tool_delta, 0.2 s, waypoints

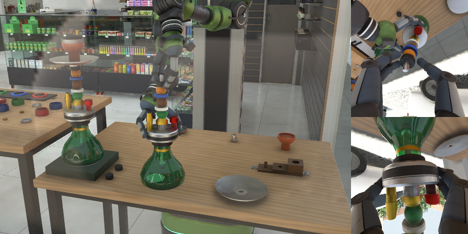R -47 401 1079, 25 62 -75, 95 0 31, 94, tips 0 -54 145, 12 57 147, -12 57 147. L -39 235 1076, -23 97 4, 47 15 -87, 33, tips 0 25 145, 12 -26 147, -12 -25 146. Base. Camera 1277, 0 31 95, 100 0 0

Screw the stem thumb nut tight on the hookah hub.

R500501500500500499485t500534497i500469499m500470499 L499501500489492441499t500500500i500500500m500502500 B500500500
